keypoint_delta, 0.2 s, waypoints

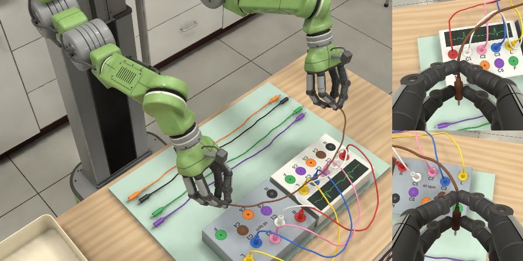R 38 875 590, 41 86 -32, -62 0 -78, 0, tips 18 -5 148, 18 6 149, -18 9 147, -18 -13 147. L 326 875 871, 27 86 -44, -86 0 -52, 0, tips 18 7 148, 18 -5 148, -18 -9 147, -18 13 147. Base. Camera 1082, -1 75 67, 100 1 0

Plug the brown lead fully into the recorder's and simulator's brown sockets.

R517516521521470458517470461t500509496i500485493m500488494r500512496 L479516490540470474537470479t500490496i500513494m500512495r500489496 B500500500
